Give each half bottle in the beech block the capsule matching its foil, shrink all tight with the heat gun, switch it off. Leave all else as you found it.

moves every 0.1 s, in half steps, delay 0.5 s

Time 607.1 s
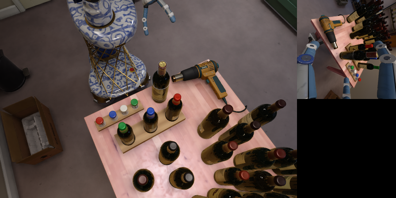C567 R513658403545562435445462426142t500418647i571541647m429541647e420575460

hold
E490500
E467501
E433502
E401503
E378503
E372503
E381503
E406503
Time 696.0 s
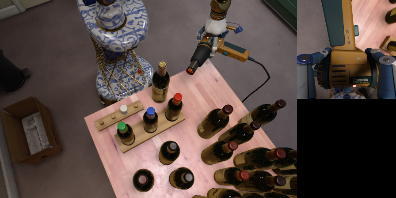C567 R566686390504599486407498463084t500451646i546535647m464525647e515608463

R513522491501544496500t498522497e519530490
R508516492501540496500t498522497i460485491e516526492
R505510495500530498500t498522497e510518494
R503504497499518498500t498522497m545473475e507512498
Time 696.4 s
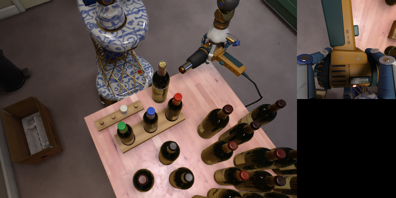C567 R569695387501599488400500495084t500451646i546535647m465525647e522617460

R502498499498508500500t498522497
Rt498522497
R498496501498502501500t498522497
Rt498522497
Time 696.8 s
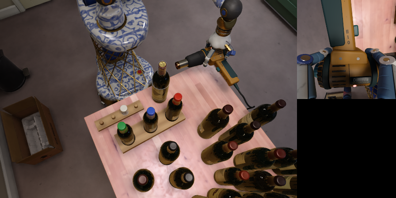C567 R571700385499599490403502526084t500451646i546535647m465525647e525622458

Rt498522497
R498494500498500501500t498521497
Rt498521497
R498494500498502501500t498522497
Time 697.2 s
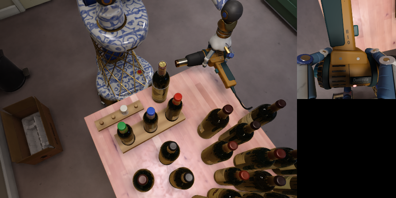C567 R572701384499599490405502531084t500451646i546535647m465525647e525623457

Rt498522497
Rt498522497
Rt498521497
Rt498521497
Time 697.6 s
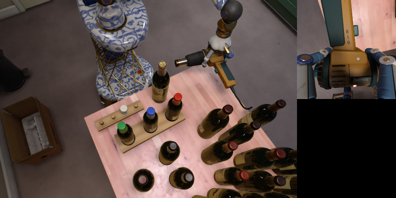C567 R572701385499599490405502531084t500451646i546535647m465525647e525623458

Rt498521497
R498500501t498522497
R496510501498500501500t498522497
R493530502t498521497
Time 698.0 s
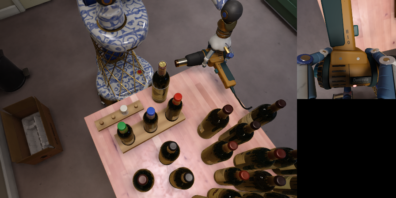C567 R572701384499599489405502531084t500451646i546535647m465525647e525623458

R491550502t498521497m545474475
R489564503t498521497e510520502
R487572503498500501500t498521497
R487566503t498521497
R489552503t498521497
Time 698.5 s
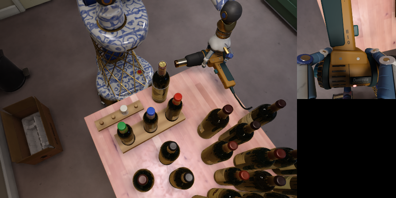C567 R571703384499599489405502531084t500451646i546535647m465525647e526624458

R493534502t498521497
R496522501500500502500t498521497
R498514500t498521497
R500510500t498521497
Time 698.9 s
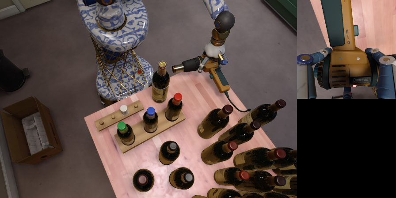C567 R569717385498599489405502531084t500451646i546535647m465525647e528628459

R500506502t498521497
Rt498521497
Rt498521497
R498496500t498521497
